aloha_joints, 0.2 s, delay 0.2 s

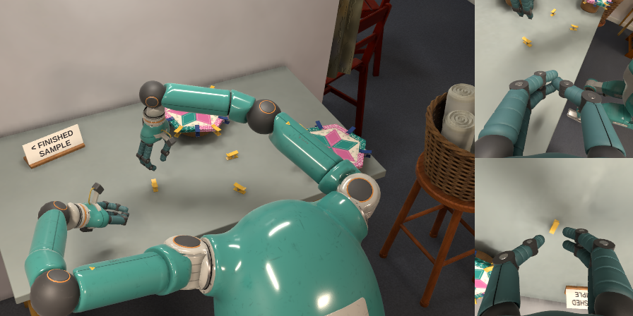R joints 139 15 -78 48 104 -97 -45, 543 133 921, -1 -1 -100, -33 94 0, 28, tips 0 -23 146, 12 22 147, -12 21 146. L joints 100 134 -82 129 164 -49 15, 385 290 920, 28 -77 -58, -90 -43 12, 0, tips 0 5 144, 12 -2 146, -12 -2 146. Torso joints 323. Base. Camera -766 600 2182, 65 -36 -67, -45 -89 5
[1.752, 2.331, -1.430, 2.247, 2.861, -0.850, 0.264, 0.00, 0.000, 0.005, 0.144, 0.012, -0.002, 0.146, -0.012, -0.002, 0.146, 2.424, 0.260, -1.369, 0.846, 1.821, -1.699, -0.785, 0.22, 0.000, -0.023, 0.146, 0.012, 0.022, 0.147, -0.012, 0.021, 0.146, 0.323, 0.000, 0.000, 0.000]

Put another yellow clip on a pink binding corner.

[1.752, 2.334, -1.429, 2.251, 2.860, -0.849, 0.265, 0.00, 0.000, 0.004, 0.144, 0.012, -0.003, 0.146, -0.012, -0.003, 0.145, 2.423, 0.265, -1.368, 0.855, 1.821, -1.698, -0.781, 0.22, 0.000, -0.023, 0.146, 0.012, 0.022, 0.147, -0.012, 0.021, 0.147, 0.323, 0.004, 0.012, 0.000]
